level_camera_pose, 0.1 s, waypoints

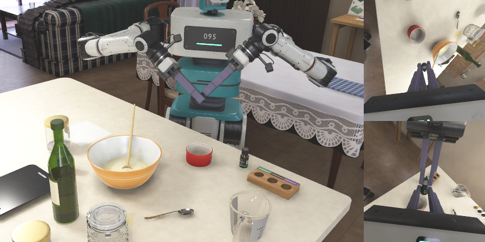R 80 541 1292, 72 62 -31, -12 -33 -94, 24. L 103 516 1297, -69 71 -15, -18 -37 -91, 16. Base. Camera 749, 2 44 90, 100 -4 0
R520635573572562469488467406024 L526629574431571485482463409016 B500500500

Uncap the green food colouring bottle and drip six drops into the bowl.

R520635573571563468488466407020 L526629575431571485484465408010
